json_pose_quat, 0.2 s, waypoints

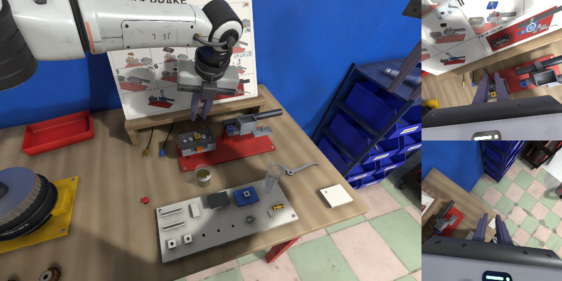R 452 -346 287, 19 -18 -97, -71 -70 0, 22. L 572 35 118, 23 19 -95, 11 -98 -17, 17. Base. Head 0 48. Camera 149 0 482, 67 0 -74, 0 -100 0
{"right": {"position": [0.452, -0.346, 0.287], "rotation": [0.049, 0.914, -0.383, 0.122], "gripper": 0.022}, "left": {"position": [0.572, 0.035, 0.118], "rotation": [0.093, -0.987, -0.043, -0.121], "gripper": 0.017}, "base": [0.000, 0.000, 0.000], "head": [0.000, 0.836]}

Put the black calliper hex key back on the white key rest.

{"left": {"position": [0.571, 0.034, 0.118], "rotation": [0.081, -0.984, -0.098, -0.128], "gripper": 0.000}, "head": [-0.001, 0.836]}
